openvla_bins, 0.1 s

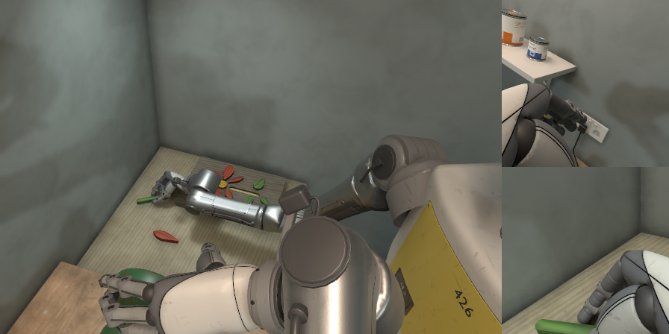R -329 100 1331, -72 63 29, -31 -67 68, 7, tips 16 33 135, 17 66 136, 7 47 80, -11 43 71. L -105 118 460, -48 -6 88, 84 -32 44, 104, tips 9 10 133, 25 -112 135, 6 -113 135, -11 -113 131. Camera 1039, 9 -72 -69

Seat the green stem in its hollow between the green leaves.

128 128 128 128 128 128 0 128 128 128 128 127 128 128 128 128 128 128 128 128 128 128 128 128 128 255 128 128 128 128 128 128 128 128 128 128 128 128
